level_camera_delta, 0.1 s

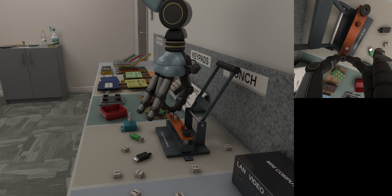R 82 262 670, 0 100 0, -87 0 -49, 15, tips 0 -20 175, 30 102 174, 0 18 177, -30 102 174. Camera 351, 0 33 94, 100 1 0

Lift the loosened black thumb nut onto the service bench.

R494487498500500500485t500519492i500506496m500470486r500506496
